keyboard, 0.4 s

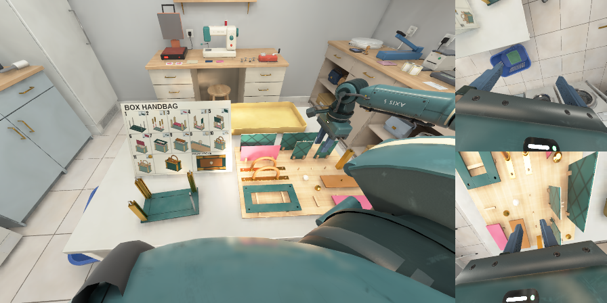R 351 423 444, 0 100 -1, -7 1 100, 36. L -547 159 125, 0 100 0, -39 0 -92, 110. Base. Head -29 46. Camera 585, 0 72 70, 100 0 0

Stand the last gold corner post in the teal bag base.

R> d98 f1 w10 e1
